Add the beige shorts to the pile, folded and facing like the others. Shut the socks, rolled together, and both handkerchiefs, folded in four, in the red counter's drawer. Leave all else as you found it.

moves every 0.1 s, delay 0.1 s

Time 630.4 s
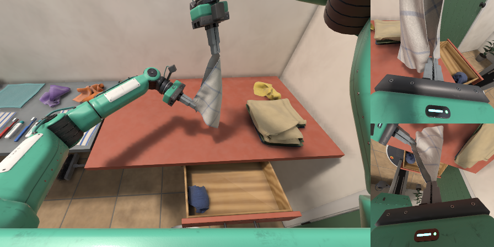C548 R526554374525590464582500557002e568506318 L513608369584537461458500409002e403592322 E500548

hold
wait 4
R501500497500501500500 L498499497500500501500
R501502497500503500500 L495499496501499503500
R500503496501506501500 L491499494501498504500
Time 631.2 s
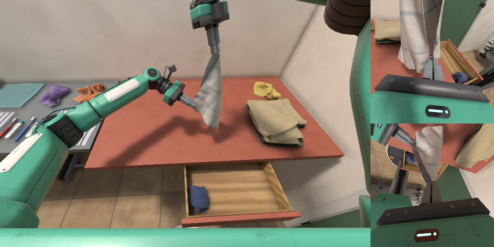C548 R527555374525590464582500557002e569506318 L512608368584538461458500409002e403592321 E500548

R500504495501509501500 L488498493501498506500
R501505495501511501500 L486498492502498507500
R502507495501512500500 L484498491502497508500e482485496
R501508494501513500500 L483498490502496509500
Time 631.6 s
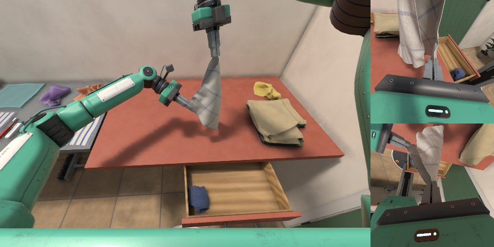C548 R526556373521590462588500548002e572507318 L508608366582544464461499408002e397589320 E500548

R501507494501513501500e507501500 L482496491502496509500
R501507494501513501500e507500499 L483497492502497509500
R501507494501513501500 L484496493501497509500
R501507494501513501500 L484495493501497509500
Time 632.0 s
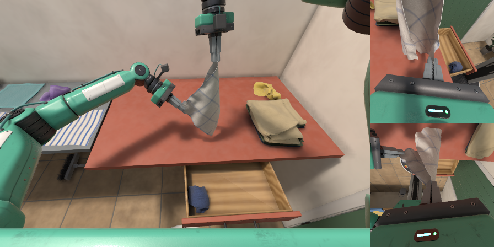C548 R527561370512591460596500528002e576506317 L500607363577557471467497406002e388582317 E500548

R502507495501513500500e512506501 L484495493502497509500
R501507494502513500500e514510503 L484495494502496509500
R501507494502513500500 L485494495502496509500
R501507494501514500500 L485493495502497509500
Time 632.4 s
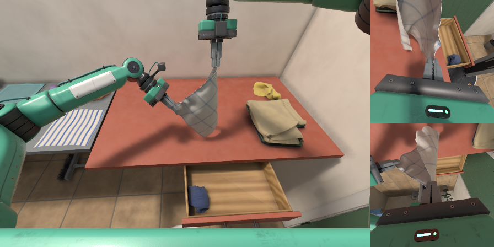C548 R527564369505592460599500512002e583507316 L493606361571566475471495404002e382575315 E500548

R501507494501514500500e513507501 L485493494502497509500
R501507494501513501500e516511502 L485493495502496509500
R501507495501513501500e514508501 L486492496502496509500
R502507495501513500500e512504499 L486492497502497509500
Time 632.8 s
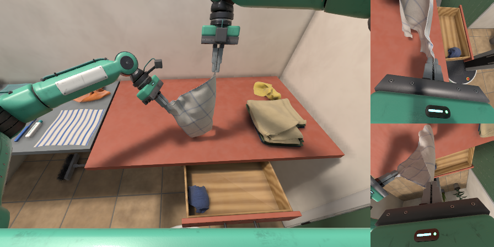C548 R527567367496593462599500489002e590509315 L486603359562577482478495403002e378569313 E500548

R501507494501513499500e512507500 L486492497502497509500
R501508494502513500500e515510500 L486491497501496509500
R501508494502513500500e513508499 L487491498501496509500
R501507494501513500500 L487490498502497509500
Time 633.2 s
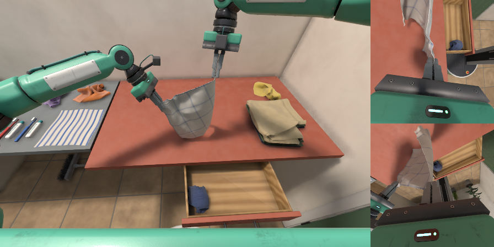C548 R527571365489593466595500470002e596511314 L479600358552584487484495401002e375562312 E500548

R501507495501513500500 L488489498502497509500
R501507495501513499500e511506499 L488488498502496509500e501482501
R501507494501513499500e512510500 L488489499502496509500
R501507494501513500500e511508499 L489488500502496509500
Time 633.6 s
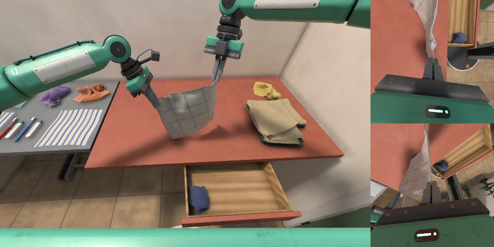C548 R527575363484594470588500452002e602513313 L474596358541591492490496401002e374555312 E500548

R501507495501513500500 L490488500502497510500
R501506495501513499500 L490487500502497509500
R501507494501513499500 L491486499502496509500
R500506494501512499500 L492487500502496508500
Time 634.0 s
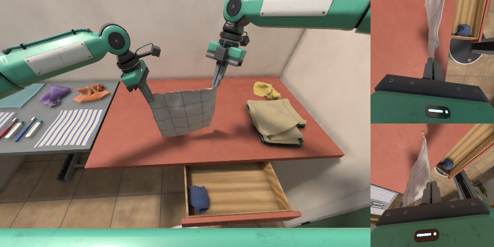C548 R527578361479595475577500436002e606514311 L469591358528596497495498400002e375549312 E500548

R500505495501509500500 L495489500501497506500
R501503497501507500500 L496492500501498505500
R501502498500505500500 L497494500
L499497499500500502500
